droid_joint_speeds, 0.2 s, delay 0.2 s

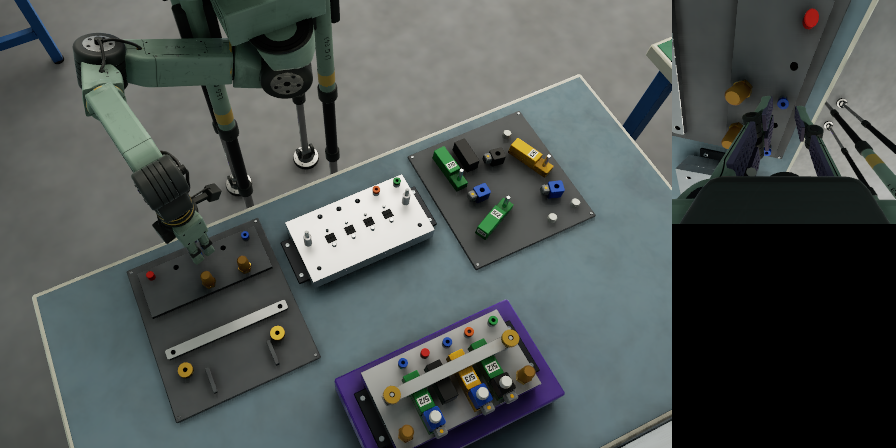R joints 108 103 -72 114 -70 100 -97, 505 -310 57, 0 1 -100, -96 -30 0, 28. Torso joints 573. Base. Camera 1079 -246 1149, -41 17 -90, 41 91 -2

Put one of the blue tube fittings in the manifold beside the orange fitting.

[0.00, 0.00, 0.00, 0.00, 0.00, 0.00, 0.00, 0.77, 0.000, 0.000, 0.000, 0.00]
